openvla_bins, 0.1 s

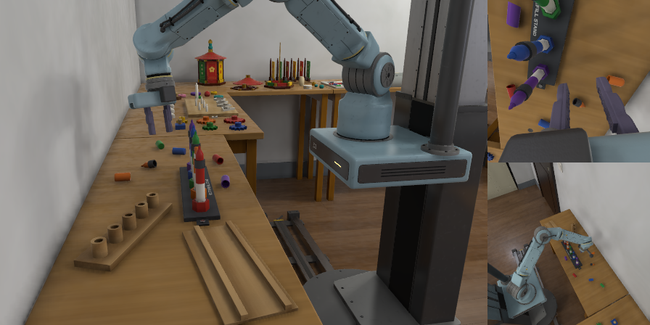R -185 -84 1008, 13 98 14, -80 19 -57, 33. Base. Camera 361, 0 -95 -30

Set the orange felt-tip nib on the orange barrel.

117 130 148 124 102 116 116 128 128 128
